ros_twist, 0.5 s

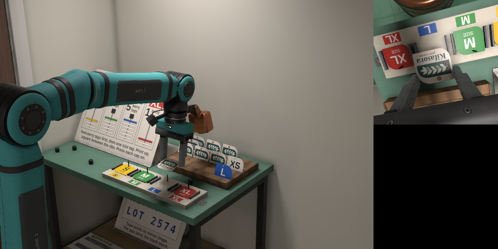R 586 102 82, -14 -3 -99, -18 98 0, 60. Camera -355 -1072 786, 60 71 -37, 76 -65 -2

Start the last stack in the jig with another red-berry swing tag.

twist: {linear: {x: -0.022, y: -0.006, z: -0.039}, angular: {x: 0.00, y: 0.03, z: 0.00}}
gripper: {position: 0.058}
